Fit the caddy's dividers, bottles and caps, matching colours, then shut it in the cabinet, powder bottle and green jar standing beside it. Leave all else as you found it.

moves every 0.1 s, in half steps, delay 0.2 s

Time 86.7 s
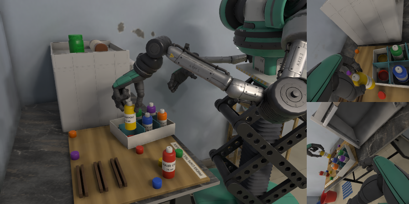C522 R535578513512520403407537496096t515488623i521606624m504606625r487607622l472604602e637554559 L481572421502600499590498456028t515474624i524431625m507430625r490457556l478459551e576550379

L468500598
L475508574
L484516545
L493512520
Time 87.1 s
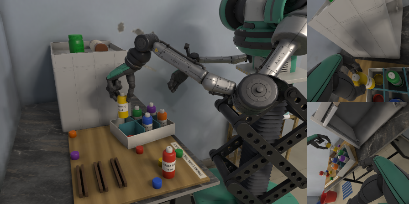C522 R535578513512520403407537496096t515488623i521606624m504606625r487607622l472604602e637554559 L473572442502600499590498456028t515474624i524431625m507430625r490457556l478459551e564551392

hold
hold
L501500498
hold
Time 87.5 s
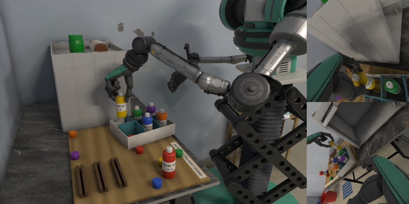C522 R535578513512520403407537496096t515488623i521606624m504606625r487607622l472604602e637554559 L471574446501600499590498456028t515474624i524431625m507430625r490457556l478459551e562551396

L501510498
L502528497503500500500
L502544497506500499500
L502552497506500499500
L501550498
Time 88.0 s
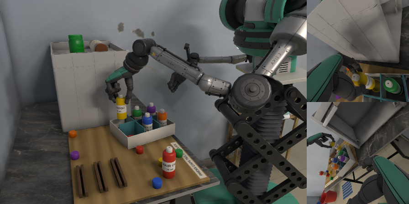C522 R535578513512520403407537496096t515488623i521606624m504606625r487607622l472604602e637554559 L472577446501600500590499456028t515474624i524431625m507430625r490457556l478459551e563552396

L500540500
L500530500
L502526501
L502520501
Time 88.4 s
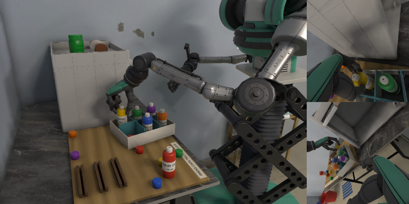C522 R535578513512520403407537496096t515488623i521606624m504606625r487607622l472604602e637554559 L472587446502600502590499456028t515474624i524431625m507430625r490457556l478459551e566555396

hold
L501502498
hold
hold
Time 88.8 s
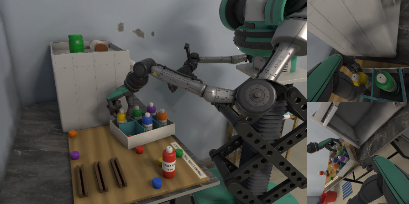C522 R535578513512520403407537496096t515488623i521606624m504606625r487607622l472604602e637554559 L472591446502600502590500456028t515474624i524431625m507430625r490457556l478459551e567556397

Lt500490498i499505499m500505499
Lt500499500i500500501m500501500
Lt500501500i500499500m500499500
Lt500501500i500498500m500498500
Lt500501500m500498500
Lt500502500i500497500m500497500
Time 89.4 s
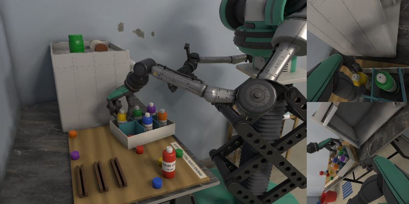C522 R535578513512520403407537496096t515488623i521606624m504606625r487607622l472604602e637554559 L472591446502600502590500456032t515476624i524429626m507429625r490457556l478459551e567556397

Lt500503500i500497500m500497500
Lt500504500m500499500r500500501l500500501
Lr500501502
Lr500502506l501502505
Li499500500r500501504l500501503
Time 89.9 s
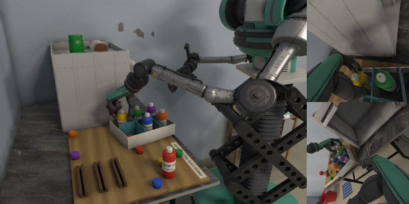C522 R535578513512520403407537496096t515488623i521606624m504606625r487607622l472604602e637554559 L472592445502600502590499456039t515480624i524425626m507426625r490457557l478459552e567556397

Lm499500500l501502504
L500486500r500500502l501502503
L499462502l501501503
L507442490t500503500i500498500m500497500r500500502
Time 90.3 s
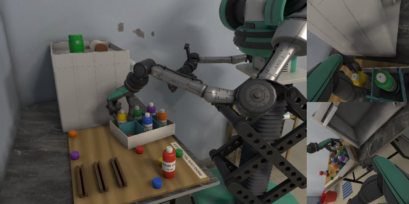C522 R535578513512520403407537496096t515488623i521606624m504606625r487607622l472604602e637554559 L472591445502600502590499456040t515481624i524425626m506426625r490459561l478461556e567556397

L522438467r500500502
L538452441i500498500r500500502l500500501
L551476421498500499500
L558494408r500501501
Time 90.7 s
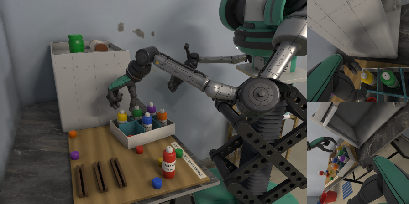C522 R535578513512520403407537496096t515488623i521606624m504606625r487607622l472604602e637554559 L475580441501600502590500456045t515483624i524424626m506423625r490459564l479461559e567554393

L560500402r500501501
L561500403497500500500e577490440
L560500405
L560502405
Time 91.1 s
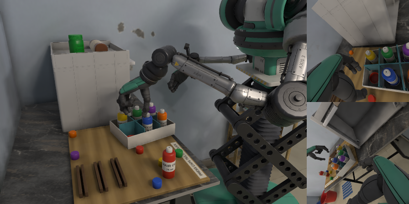C522 R535578513512520403407537496096t515488623i521606624m504606625r487607622l472604602e637554559 L487578422501600501590500456046t515483624i524423626m506423625r490460566l478461559e580553380

L558500404
L557500406
L556500407498500499500
L551500418
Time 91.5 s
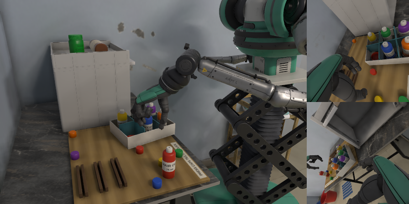C522 R535578513512520403407537496096t515488623i521606624m504606625r487607622l472604602e637554559 L500578402501600501590500456046t515484624i524423626m506423625r490460566l478461559e597548368

L540500435
L525500459498500499500
hold
L502500497
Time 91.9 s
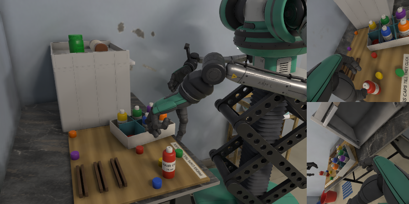C522 R535578513512520403407537496096t515488623i521606624m504606625r487607622l472604602e637554559 L510578386501600500590499456046t515484624i524423626m506423625r490460566l478461559e611542363

hold
L500500500
L500510500
L500528500
L500542500
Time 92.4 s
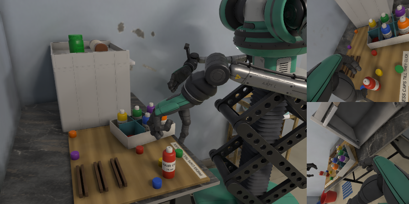C522 R535578513512520403407537496096t515488623i521606624m504606625r487607622l472604602e637554559 L511578385501600500590499456046t515484624i524423626m506423625r490460566l478461559e613541363

L500546500
L500546500
L502542501
L500530500
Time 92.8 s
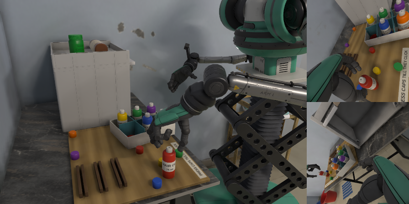C522 R535578513512520403407537496096t515488623i521606624m504606625r487607622l472604602e637554559 L511586385501600500590499456046t515484624i524423626m506423625r490460566l478461559e614543364

hold
hold
hold
Lt500494500i500506500m500505500
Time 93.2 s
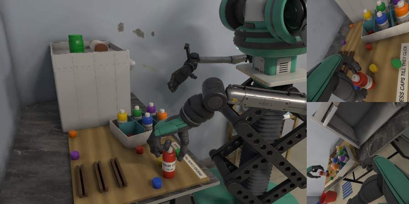C522 R535578513512520403407537496096t515488623i521606624m504606625r487607622l472604602e637554559 L511592385501600500590499456046t515484624i524423626m506423625r490460566l478461559e614545366

Lt500489500i500512500m500511500
Lt500492500i500508500m500508500
Lt500494499i500503499m500502499
Lt501488497i499504498m500503498r500500497l501499498
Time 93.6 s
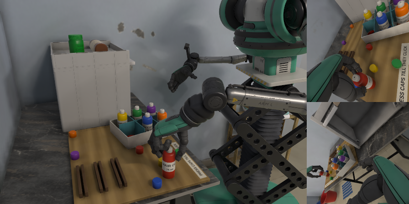C522 R535578513512520403407537496096t515488623i521606624m504606625r487607622l472604602e637554559 L511592385501600500590499456031t515477625i524431626m506430625r490460566l478461559e614545366

Lt502482495i499508497m500506497
Li499509498m500507498r500500497l501499497
Lt502483496i499511498m500509498r500500497
Ll500500498
Lt501482495r500500497l500500498
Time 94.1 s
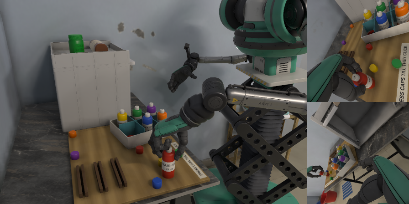C522 R535578513512520403407537496096t515488623i521606624m504606625r487607622l472604602e637554559 L511592385501600500590499456028t515474624i524430625m506430624r490460563l479460557e614545366

Ll500500498
L500486500t502480494i498511497r500499497l500499498
L500464500m499509497l500499498e498496496
L496438505r500499498l500499498
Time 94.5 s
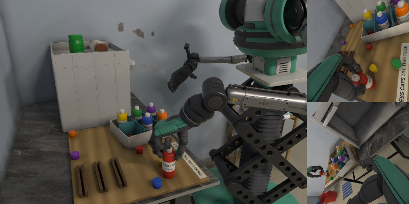C522 R535578513512520403407537496096t515488623i521606624m504606625r487607622l472604602e637554559 L511592385501600500590499456028t515474624i524431625m506431625r490460560l479460554e614545366

L492416514
L479422535500496500500
L460454565500492500500r500499499l500499499
L447484585500492500500
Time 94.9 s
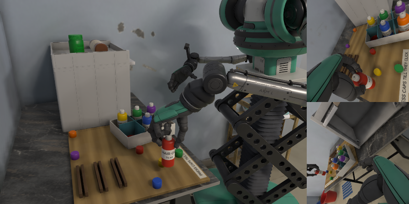C522 R535578513512520403407537496096t515488623i521606624m504606625r487607622l472604602e637554559 L510580386501600499590499456028t515474624i523431625m505431625r490459557l478459552e612543364

L442494592500490500500e420530531
L441498593500490500500r499499499e418538547
L441498593500490500500
L444498593502490501500
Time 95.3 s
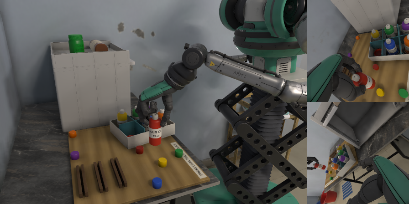C522 R535578513512520403407537496096t515488623i521606624m504606625r487607622l472604602e637554559 L500574402502600499592498462028t515474624i523431625m505431625r490458556l478458551e598545366

L445500591500490503500
L451500580500492503500
L461498563500494500500
L476498539500496500500
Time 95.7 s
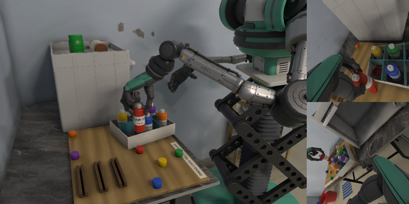C522 R535578513512520403407537496096t515488623i521606624m504606625r487607622l472604602e637554559 L487574421502600499595498469028t515474624i523431625m505431625r489458556l478458551e581551378

L491498516
hold
hold
hold
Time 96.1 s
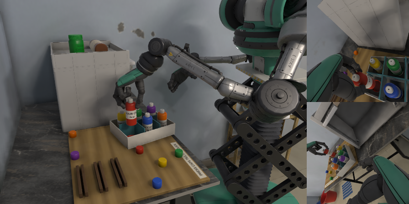C522 R535578513512520403407537496096t515488623i521606624m504606625r487607622l472604602e637554559 L481574431502600499596498472028t515474624i523431625m505431625r489458556l478458551e573553385

L501518498502500501500
L502538497503500502500
L502552497
L501552496
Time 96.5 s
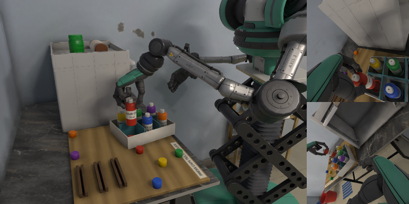C522 R535578513512520403407537496096t515488623i521606624m504606625r487607622l472604602e637554559 L481576430501600499596498472028t515474624i523431625m505431625r489458556l478458551e574553385

L501544498
L500534500t501481495r500499500
L502528501
L502524501
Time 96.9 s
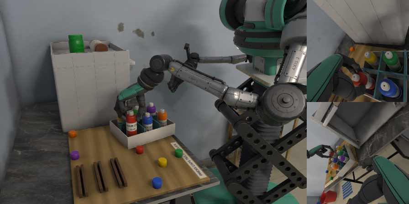C522 R535578513512520403407537496096t515488623i521606624m504606625r487607622l472604602e637554559 L482586430501600501596499472028t515474624i523431625m505431625r489458556l478458551e578555385

L500514500
hold
hold
L500502500t501485496i499508498m500507498
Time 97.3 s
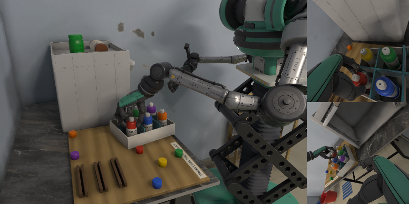C522 R535578513512520403407537496096t515488623i521606624m504606625r487607622l472604602e637554559 L482591430501600500596500472028t514474624i523431625m505431625r490457556l478458551e579556386

Lt500495499i500503499m500502499
Lt500501500i500499500m500499500
Lt500501500i500499500m500499500
Lt500501500i500498500m500498500
L500500500t500502500i500498500m500498500
Lt500504500i500496500m500496500
Lm500497500
Lr500500503l500500502
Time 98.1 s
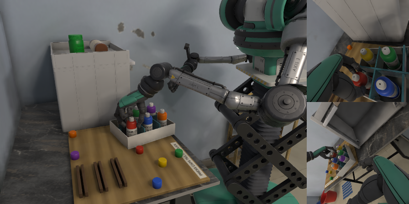C522 R535578513512520403407537496096t515488623i521606624m504606625r487607622l472604602e637554559 L482591430501600500596499472033t514477624i524429625m505429625r490457556l478458551e579556386

Lr500502506l501502505
Lt501501500m501500500r500501503l501503505
Lr500502505l501502504
L500496500r500501504l500500503
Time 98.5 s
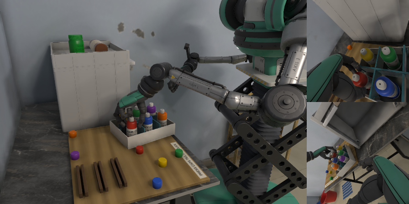C522 R535578513512520403407537496096t515488623i521606624m504606625r487607622l472604602e637554559 L482591430501600500596499472040t514480624i524425625m506426625r490458559l478459553e579556386

L500476500r500501504l500500503
L501454498t500497500i500503500m500502500r500500503
L512436484499498502500i500502500m500501500
L527436467500496500500t501490498i500505499m500504499r500500499l501500499
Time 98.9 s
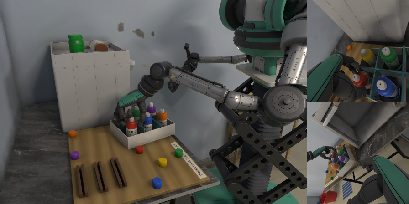C522 R535578513512520403407537496096t515488623i521606624m504606625r487607622l472604602e637554559 L482589430501600500596499472040t515481624i524425625m506426625r490459564l478461558e579556385

L544458443498492499500t500499500i500501500m500501500r500501500l501500501
L556484424498488499500t500493499i500504499m500504499r500500499l501500499
L563498415501486498500t499503501i500500501m500500501r500500501l500500501
L564502413501486498500t500497500i500502500m500502500r500499500l500500499
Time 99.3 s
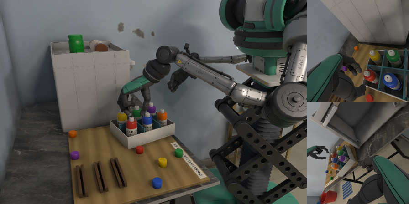C522 R535578513512520403407537496096t515488623i521606624m504606625r487607622l472604602e637554559 L487578423500600500597500475030t516474623i524429625m506429624r490460565l479461559e582553379

L565506416498488499500t500504501i500498501m500499501r500500501l500500501
L560516422498488499500i500499500
L542546444498492499500
L524574468498496499500
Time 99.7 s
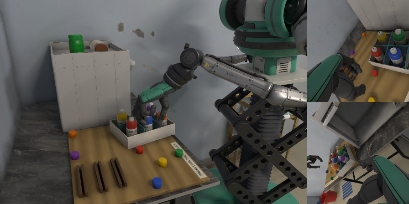C522 R535578513512520403407537496096t515488623i521606624m504606625r487607622l472604602e637554559 L501578405500600500599500485029t515474624i524430625m506430625r490459566l479461559e600548368

L509576487
L502558497
L500532500
hold
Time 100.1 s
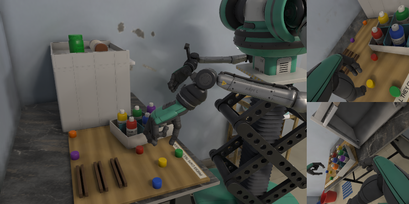C522 R535578513512520403407537496096t515488623i521606624m504606625r487607622l472604602e637554559 L507590397501600500599499489033t515477624i524429625m506429625r490460566l479461560e611547367

hold
hold
L500520500
L500542500
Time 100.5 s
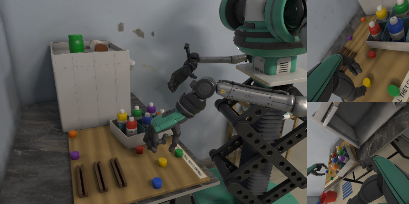C522 R535578513512520403407537496096t515488623i521606624m504606625r487607622l472604602e637554559 L507595397501600499599499489033t515477624i524429625m506429625r490460566l479461560e611548368

L500550500501498498500
L500544500
L500526500
hold
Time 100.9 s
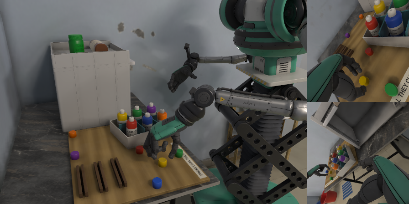C522 R535578513512520403407537496096t515488623i521606624m504606625r487607622l472604602e637554559 L507602397501600500599499489033t515477624i524429625m506429625r490460566l479461560e612550370

hold
L500500500t500497500i500503500m500503500
Lt500491500i500508500m500509500
Lt500488500i500512500m500512500
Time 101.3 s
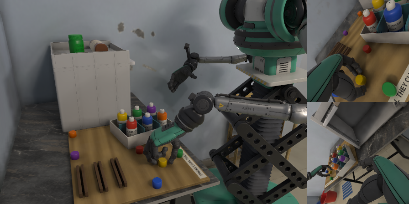C522 R535578513512520403407537496096t515488623i521606624m504606625r487607622l472604602e637554559 L507605397502600500599498490032t515477624i524429625m506429625r490460566l479461560e612551371

Lt500498500i500502500m500501500
Lt500494498i499501499m500502498r500500499l500500499
Lt501488496i499503498m499504497r500500497l501500497
Lt501486496i499505498m499506497
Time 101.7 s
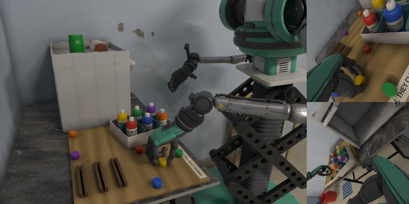C522 R535578513512520403407537496096t515488623i521606624m504606625r487607622l472604602e637554559 L507605397501600500599499490021t515472625i524436626m507435626r490460566l479461560e612551371

Lt501488496r500500497l501499497
Lt501487496i499507498m500508497r500500497
Lr500500497l500500498
Lt500488497r500500497l500500498
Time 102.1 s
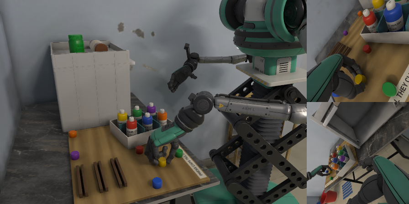C522 R535578513512520403407537496096t515488623i521606624m504606625r487607622l472604602e637554559 L507605397502600500599498490019t516469624i524436625m506435625r490460563l479460556e612551371

L500496500
L500478500r500499497l500499498
L500454500
L500428500
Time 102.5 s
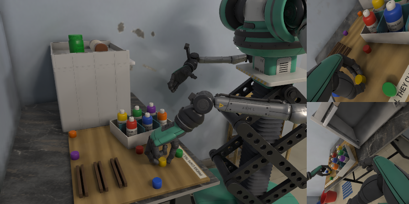C522 R535578513512520403407537496096t515488623i521606624m504606625r487607622l472604602e637554559 L507604397502600500599498490019t515470624i524437625m506436625r490460559l479460554e612551371

L499412502t500486496m500507498r500499498l500499498
L493404510500498500500
L485408521500496500500
L468432543500492497500r499498499
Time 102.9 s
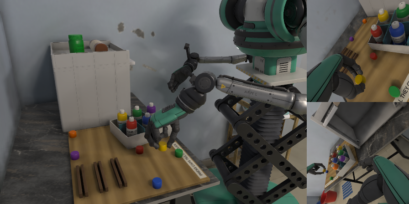C522 R535578513512520403407537496096t515488623i521606624m504606625r487607622l472604602e637554559 L507589397501600499599499490019t515470624i524437625m506436625r490459557l478459551e611547368

L454460566500486497500
L445482578500484500500
L441494583502484501500
L441498583500484500500
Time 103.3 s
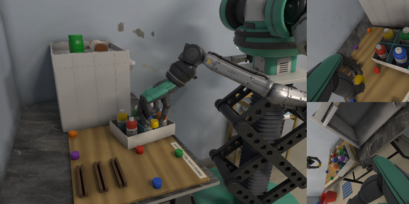C522 R535578513512520403407537496096t515488623i521606624m504606625r487607622l472604602e637554559 L499576407502600499600498498019t515470624i524437625m506436625r490457556l478458551e598549369

L443498584499484502500
L443498584499484502500
L443500584502484501500
L443500580502484501500
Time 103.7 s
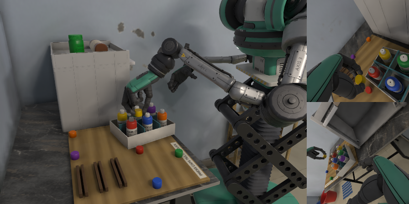C522 R535578513512520403407537496096t515488623i521606624m504606625r487607622l472604602e637554559 L486576425502600499600498509019t515470624i524437625m506436625r489457556l478458551e580555383

L447500575499484502500
L457498562499488502500
L470498545502492501500
L486500522502494501500
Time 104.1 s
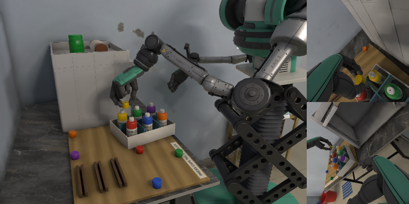C522 R535578513512520403407537496096t515488623i521606624m504606625r487607622l472604602e637554559 L475576442502600499598498521019t515470624i524437625m506436625r489457556l478458551e565556400

L495500506
hold
hold
L501512498
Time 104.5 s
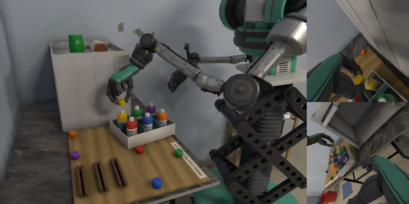C522 R535578513512520403407537496096t515488623i521606624m504606625r487607622l472604602e637554559 L471576446502600500597498524019t515470624i524437625m506436625r489457556l478458551e561554406

L504522498
L504526498
L500522500
L500520500
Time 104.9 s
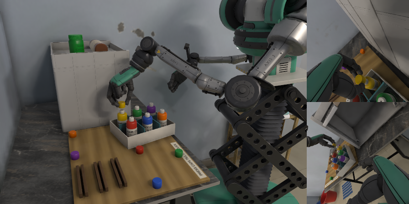C522 R535578513512520403407537496096t515488623i521606624m504606625r487607622l472604602e637554559 L472579446502600500597498524019t515470624i524437625m506436625r489457556l478458551e562555405

L500518500t501490497i499504499m500506498
L500512500t500496499i500501500m500502499
L500506500t500501500i500499500m500499500
L500502500t500501500i500499500m500499500
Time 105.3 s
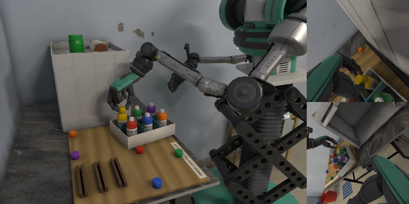C522 R535578513512520403407537496096t515488623i521606624m504606625r487607622l472604602e637554559 L472583446502600500597499524019t515470624i523436625m506436625r489457556l478458551e564556405

L500498500t500502500i500498500m500498500
L500480500500502500500t500502500i500498500m500498500
L496466499500504500500t500503500i500497500m500496500
L486474499500512500500t500503500m500497500r500502502l500501502
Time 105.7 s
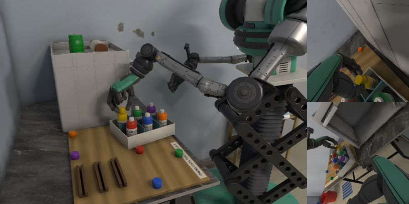C522 R535578513512520403407537496096t515488623i521606624m504606625r487607622l472604602e637554559 L472583446502600500597498524024t515472624i524434625m506433626r489457556l478458551e564556406

L476490499499520502500i500498500r500501504l500501503
L474500498499522502500r500502507l501503504
L478504499502518501500l501501505
L487502501502510501500r500500504
